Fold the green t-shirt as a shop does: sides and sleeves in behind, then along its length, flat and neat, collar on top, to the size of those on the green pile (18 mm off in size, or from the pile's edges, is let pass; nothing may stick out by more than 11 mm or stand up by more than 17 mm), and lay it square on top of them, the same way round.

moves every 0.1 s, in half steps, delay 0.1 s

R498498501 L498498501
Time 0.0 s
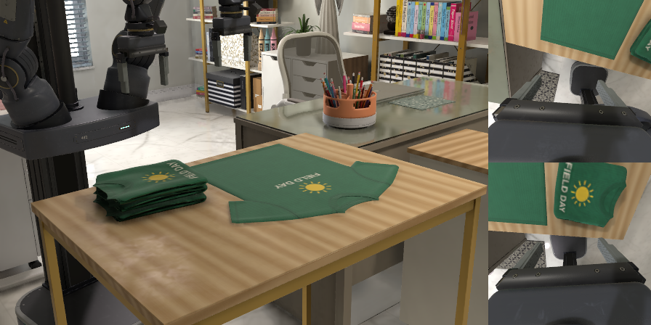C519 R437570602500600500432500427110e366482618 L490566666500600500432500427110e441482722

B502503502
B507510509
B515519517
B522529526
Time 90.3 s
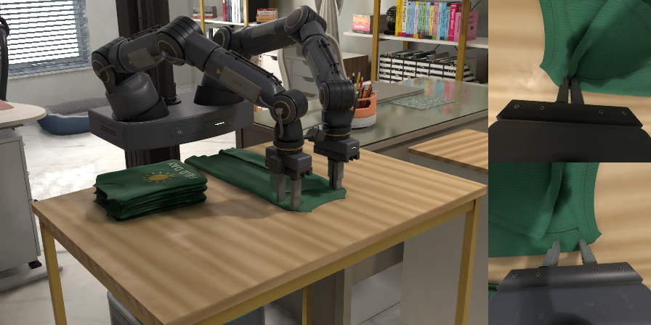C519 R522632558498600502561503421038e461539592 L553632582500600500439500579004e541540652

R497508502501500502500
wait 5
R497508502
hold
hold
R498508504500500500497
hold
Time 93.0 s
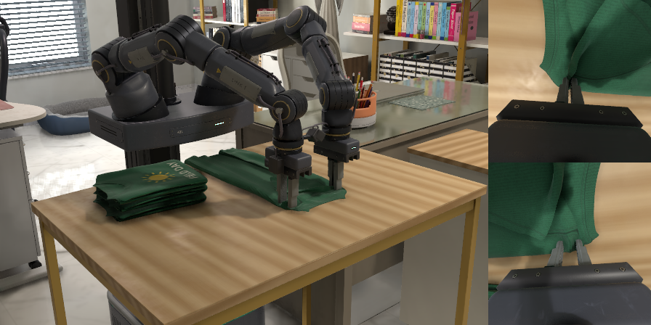C519 R522632558498600502561502421024e461539592 L553632582500600500439500579004e541540652

R496508505503500501495
R496508505
hold
hold
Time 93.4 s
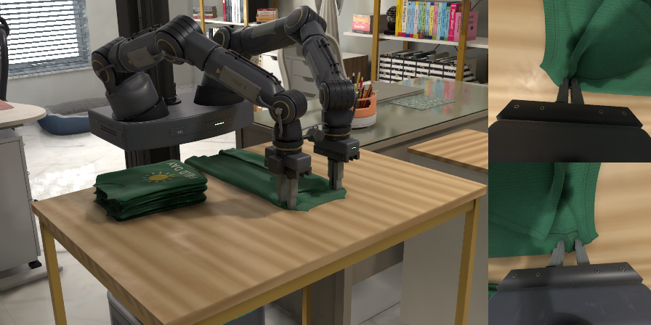C519 R522632558498600502561503421021e461539592 L553632582500600500439500579004e541540652

R494508506501500502495
hold
hold
hold
R494508506500500500494
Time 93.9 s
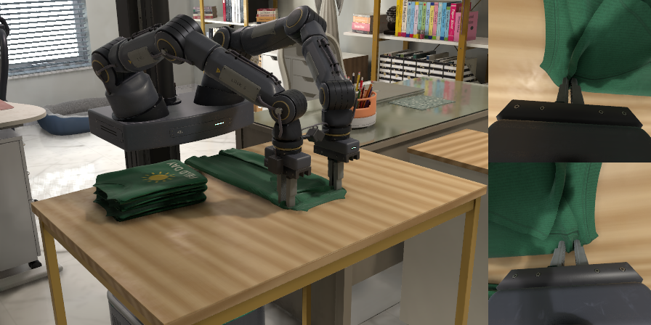C519 R521632558498600502561503421017e461539592 L553632582500600500439500579004e541540652

hold
hold
hold
R496508505503500501496
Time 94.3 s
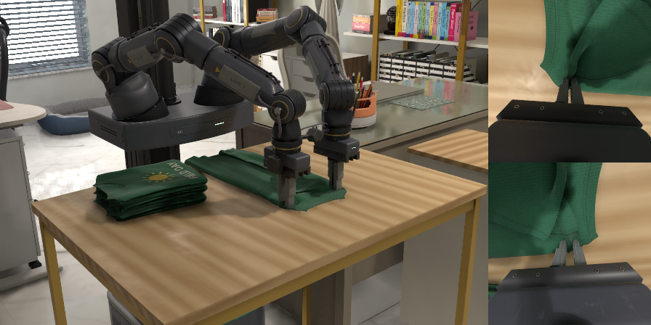C519 R521632558498600501561502421013e461538592 L553632582500600500439500579004e541540652

R494508506
hold
R496508505501500502500
R496508505501500502497
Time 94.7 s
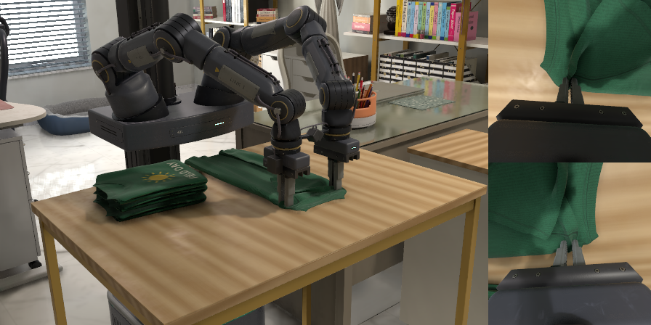C519 R521632559499600502561502421010e460538592 L553632582500600500439500579004e541540652

R494508506
hold
hold
hold
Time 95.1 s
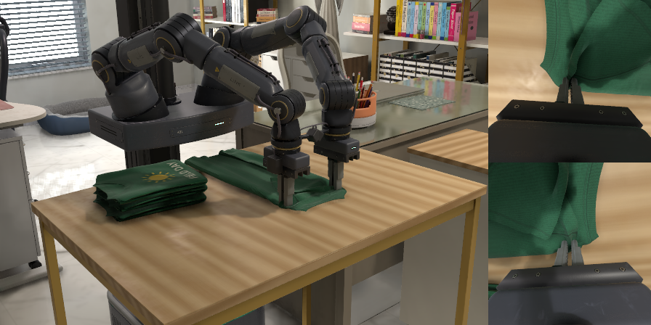C519 R521632559498600502561503421007e460538592 L553632582500600500439500579004e541540652

R494508506
hold
hold
hold
hold
hold
hold
hold
hold
R496510505
hold
R496508505
hold
hold
hold
hold
hold
hold
hold
hold
hold
hold
hold
hold
hold
hold
hold
hold
R496510505
hold
R496508505
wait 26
R494506506 L497504507
R492502507500500500500 L497500507500500500500
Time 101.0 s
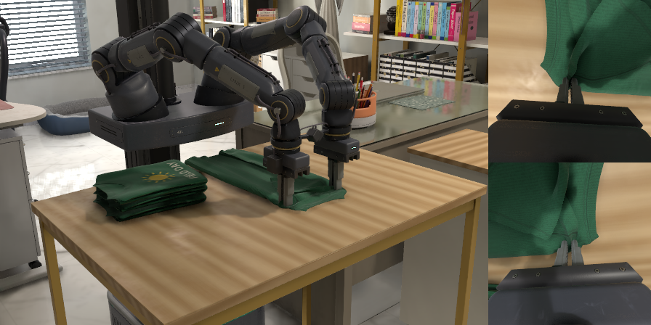C519 R521632559498600502561503421007e460537592 L553632582500600500439500579004e541539652

R493496509497500499500 L495494508499500498500
R493490509496500498500 L495486508496500498500
R493482509495500496500 L495478508495500496500
R492474507494500494500 L493472509495498496500
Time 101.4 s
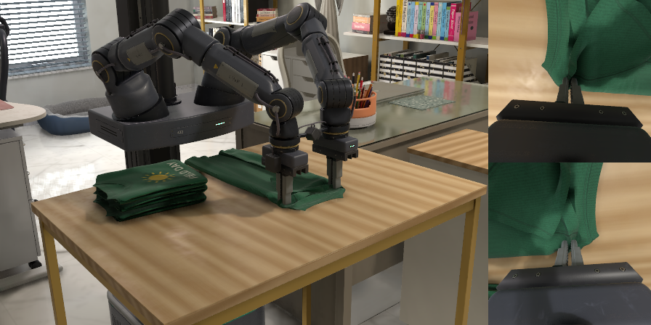C519 R520631560499600500561501421006e459534592 L553631583501600498439502579004e541537653

R492470510491500493500 L492470510495500496500
R492468510491500493500 L492468510492500495500
R493468511491498493500 L492468510491500493500
R490468511491500493500 L490468511491500493500
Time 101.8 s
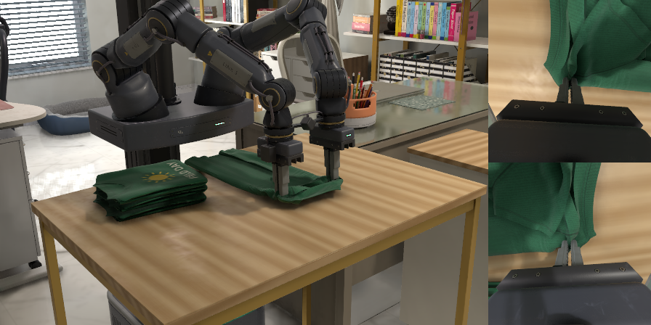C519 R519625562504600495561493421005e455524594 L551624585504600493439508579004e541527658

R489470513491500493500 L489470513491500493500
R491470512491500493500 L491470512491500493500
R491470512491500493500 L491468512491500493500
R490470511491500493500 L489468513493500492500
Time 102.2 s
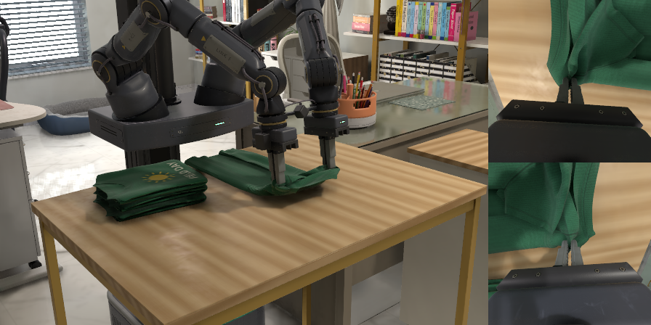C519 R517619564508599489561486422005e452517596 L550619586509599488439515578004e540521661

R488470512491500493500 L489470513491500493500
R489470513491500493500 L488470514491500493500
R489470513491500493500 L490472515491500493500
R489472513490500492500 L488472514490500492500
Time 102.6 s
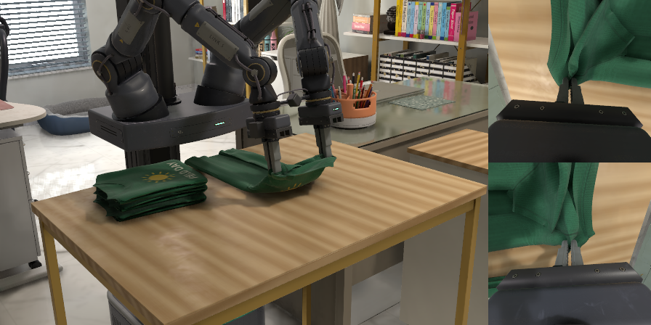C519 R515613566514597482560478423005e448507601 L547612589514597481441523577004e537511667

R489472513490500492500 L488472514490500492500
R488472514488500491500 L488470514488500491500
R489470516488500491500 L489470516488500491500
R487472517489500493500 L486472515489500490500
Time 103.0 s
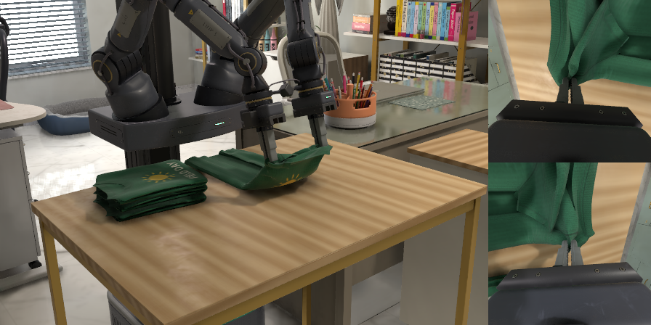C519 R513607569520595475558468425005e445500607 L545606592519595474442533575004e533503671

R488474514489500493500 L488474514490500492500
R489478513490500492500 L489476513491500493500
R491480512493500492500 L489480513491500493500
R492484510494500494500 L491484512494500494500
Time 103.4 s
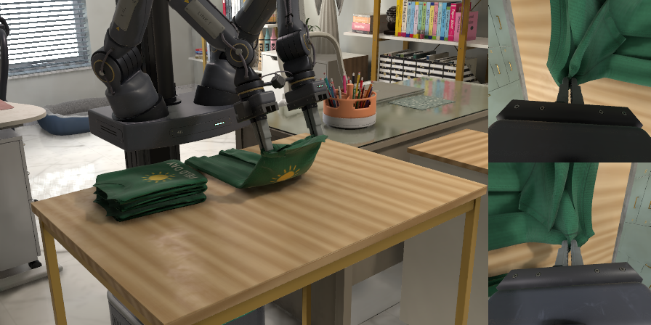C519 R511602572525591468556459428005e442494613 L543601595525591467444541572004e528497675

R492488507495500496500 L493488509495500496500
R494492506496500498500 L497490507496500498500
R498494504
hold
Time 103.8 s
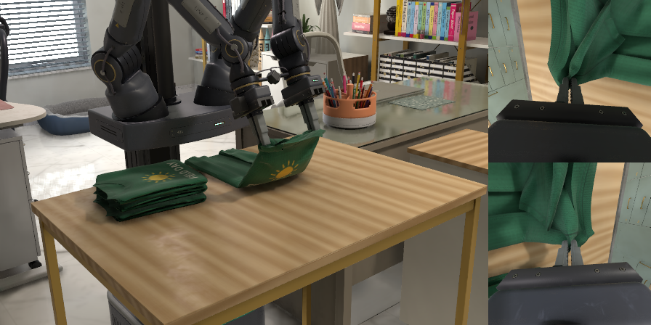C519 R510600573527590465555456429005e442492616 L542599596527590464445545571004e526495677

hold
hold
hold
B498500500
B490500500
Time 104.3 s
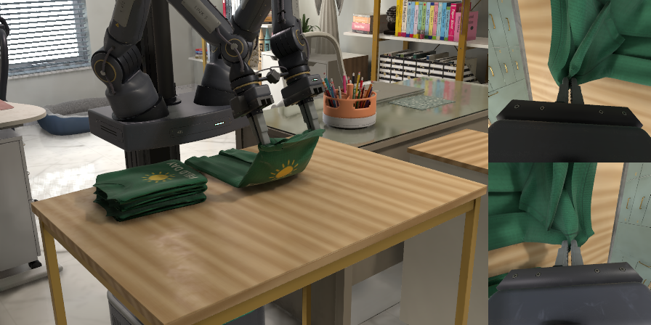C519 R510600573527590465555456429005e442492616 L542599596527590464445545571004e527495677

L497498502 B476500500
B461499500
B450499500
L498498504499500498500 B443499500
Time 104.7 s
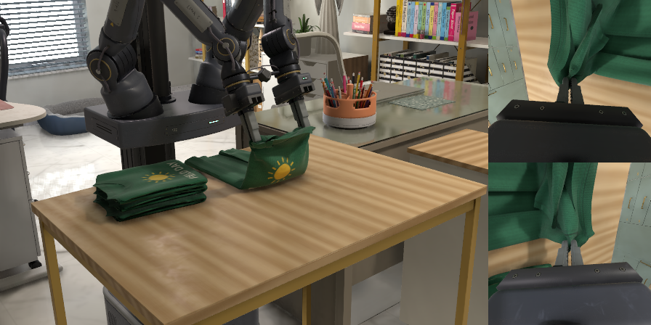C519 R503600582527590465555456429005e436492623 L535599605527590464445545571004e521495684

B438499500
B438498502
B444499501
B454500499
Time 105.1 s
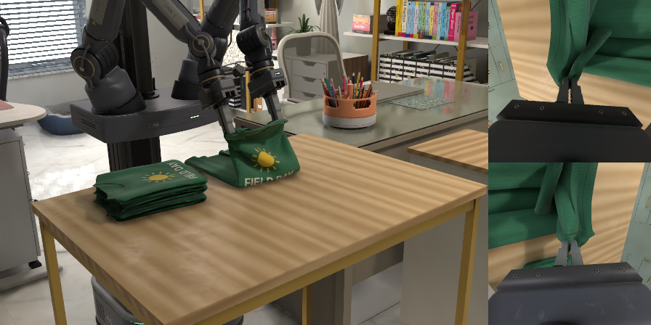C519 R485599605528589465555455430005e417491648 L517598628528589464445545570004e502494710

B468500499
B483500499
hold
hold
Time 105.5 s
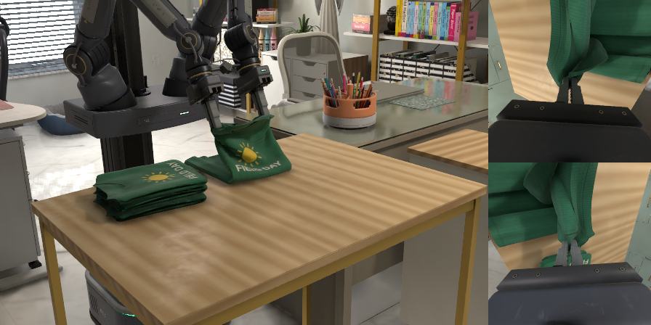C519 R479600611527590465555456429005e412492655 L512599634527589464445545571004e497494716

hold
hold
hold
hold
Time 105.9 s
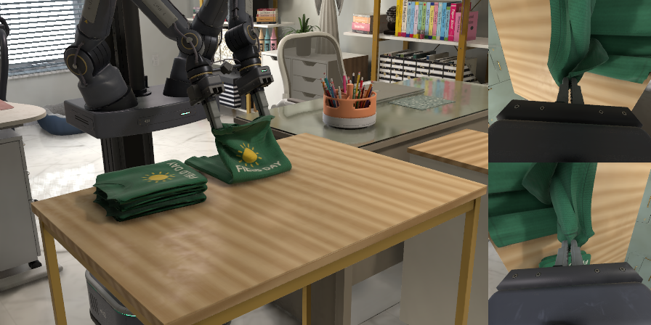C519 R480600610528590465555456429005e412491655 L512599634527589464446545571004e496494716

hold
hold
Le519518489
Le536526494
R500500504 L500502504e548534499
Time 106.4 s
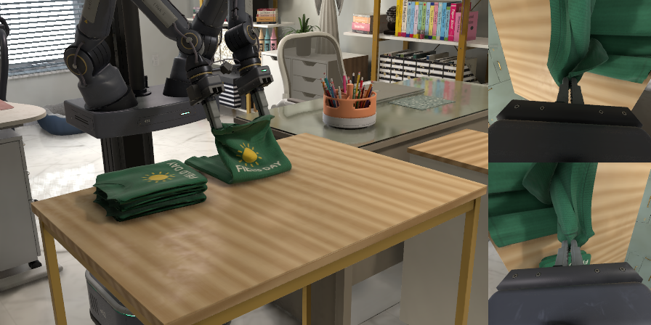C519 R480600610527590465555456429005e412492655 L512599634527589464446545571004e500495717

Le550538498
Le550540498
L499500503e551542495
Le551546495
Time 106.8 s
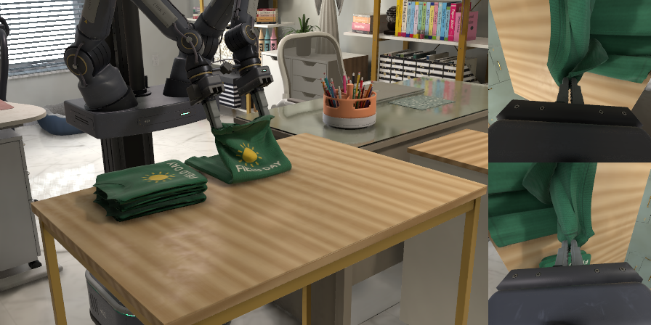C519 R480600610527590465555456429005e412491655 L512599634527589464446545571004e510501720

Le549550496
Le549556496
Le548560494
Re507508491 Le533548489
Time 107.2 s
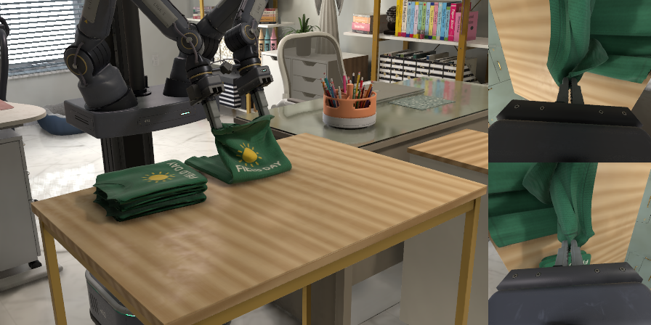C519 R480600610527590465555456429005e412491655 L512599634527589464445545571004e520510723

Re514506503
Re521504511
Re521504511
R499502505 L499502505
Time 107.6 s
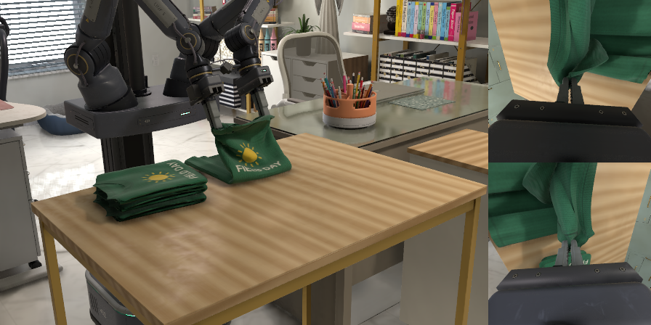C519 R480600610528590465555456429005e415491660 L512599634527589464445545571004e522512723

R497504507496500498500 L497504507497500499500
R496508509495500496500 L496508509495500496500
R494512513492500495500 L494510513492500495500
R492516514490500495500 L491514517491500493500
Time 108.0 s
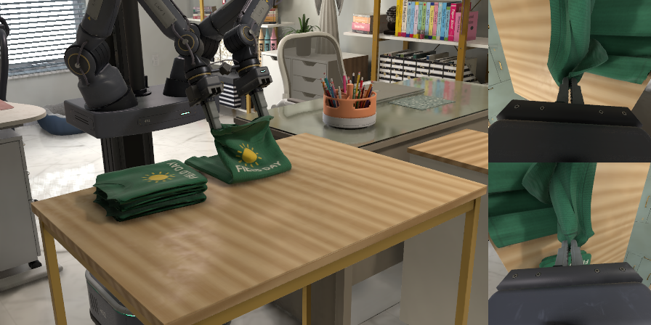C519 R479601611529588463554453430005e418490664 L511600635529588463446547570004e521511724

R490520518489500493500 L488518519490500492500
R489522521488500491500 L487522522490500492500
R487524522488500491500 L486524523488500491500
R487524522488500491500 L486524523488498491500
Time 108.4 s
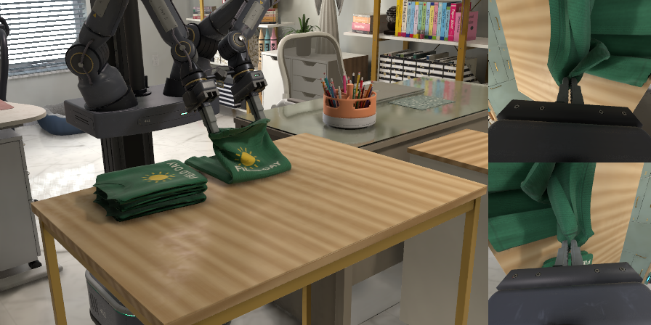C519 R477605614534583456551445434005e428492679 L509604638533584457449555567004e521511723

R486524520488502491500 L485524521488500491500
R486524520487502489500 L486526523488500491500
R488524519488500491500e556558555 L486526523488500491500
R486524520488500491500e551560546 L486526523488500491500
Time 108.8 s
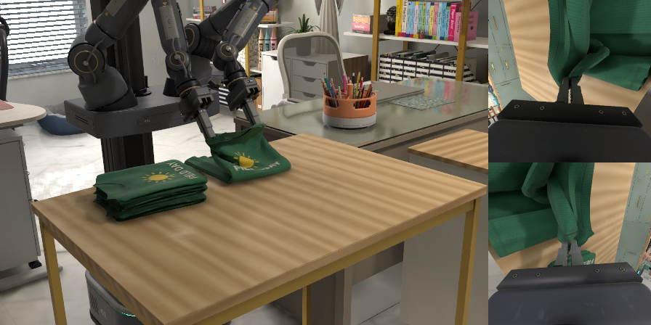C519 R474609618540576449546435439005e440503697 L506609642539577450453564561004e522514720

R488524519488500491500 L487524522489500490500
R488524519488500491500 L486526523488500491500
R488524519489500493500 L485526521488500491500
R486524520489500493500 L487526522488500491500
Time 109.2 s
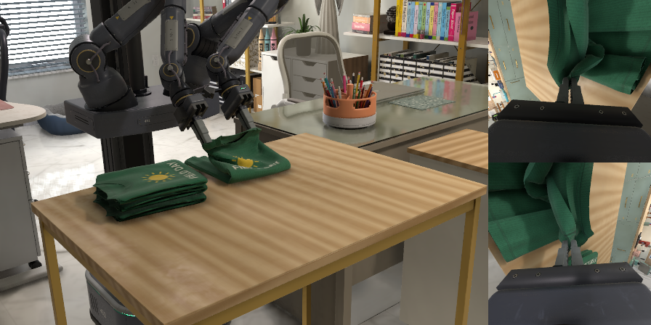C519 R472614621544569443542428445005e448515709 L503614646543570443457571555004e524521716

R487524522489500493500 L487524522489500490500
R488524519491500493500 L487524522490498492500
R488524519492500495500 L485524521492500495500
R488524519495500496500 L486522520492500495500
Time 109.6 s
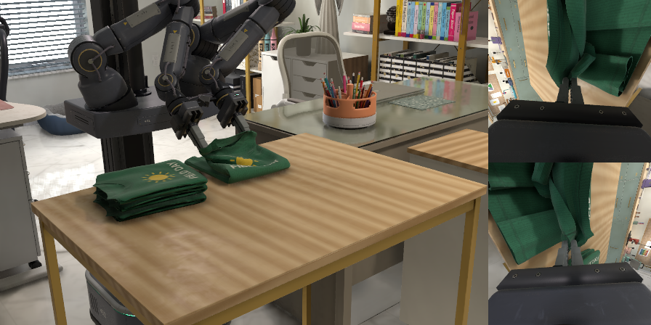C519 R469619624547563438538422450005e452528718 L500619650548563439461578550004e524529710

R489522521495500496500e515540498 L489522521494500494500
R490520518495500496500e515534493 L490522518495500496500
R492518514495500496500 L490518515496500498500
R496514512496500498500 L492514514496500498500
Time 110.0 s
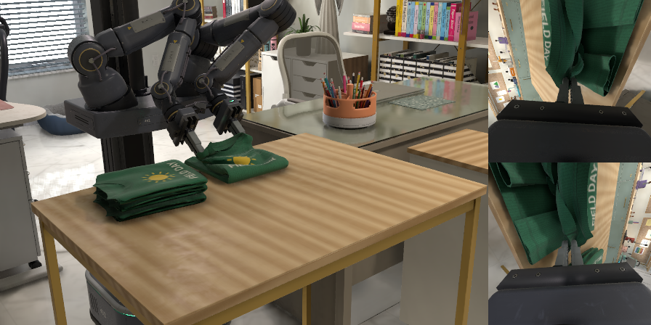C519 R467623627549559436536419453005e454536722 L497623653549559436464581547004e524536705

R496510509497500499500 L495510510
R498504508 L497508507499500498500
hold
hold
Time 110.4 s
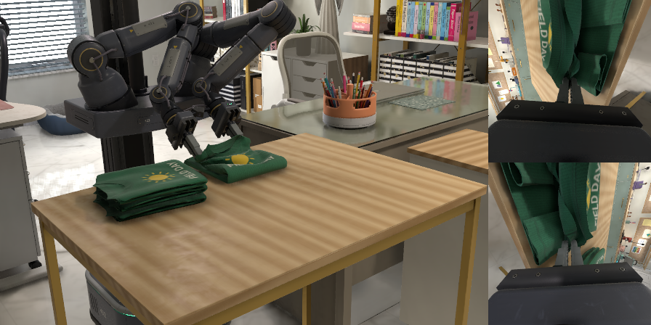C519 R466625628550558435535418455005e454538724 L496625654550558435465582546004e524538704

hold
hold
L500502504
R502504503 L501504506
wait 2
